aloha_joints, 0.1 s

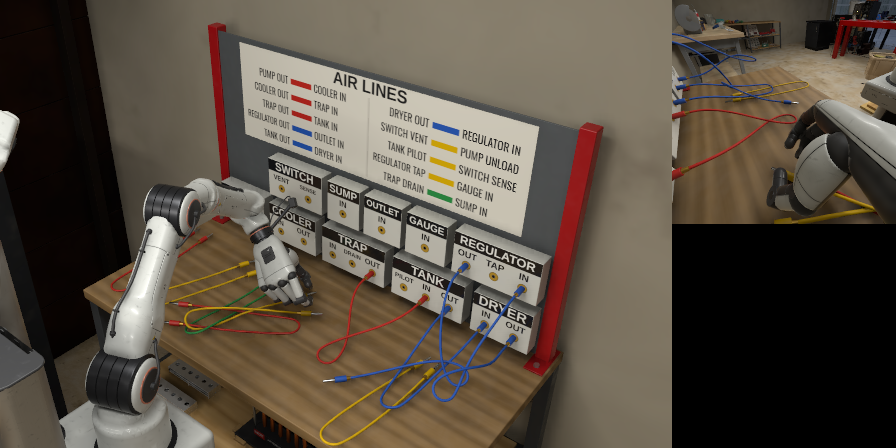R joints -22 41 83 -73 106 151, 655 21 66, 39 -41 -82, -74 -68 -1, 22, tips 24 36 154, 24 97 156, 8 61 105, -14 57 94, -31 55 85. Torso joints 439. Base. Camera -509 -989 1251, 66 53 -53, 62 -78 0
[-0.375, 0.719, 1.445, -1.274, 1.847, 2.633, 0.16, 0.024, 0.036, 0.154, 0.024, 0.097, 0.156, 0.008, 0.061, 0.105, -0.014, 0.057, 0.094, -0.031, 0.055, 0.085, 0.439, 0.000, 0.000, 0.000]

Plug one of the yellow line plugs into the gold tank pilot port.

[-0.392, 0.812, 1.328, -1.245, 1.979, 2.640, 0.16, 0.024, 0.036, 0.155, 0.024, 0.098, 0.156, 0.008, 0.061, 0.105, -0.014, 0.057, 0.094, -0.030, 0.055, 0.085, 0.439, 0.000, 0.000, 0.000]
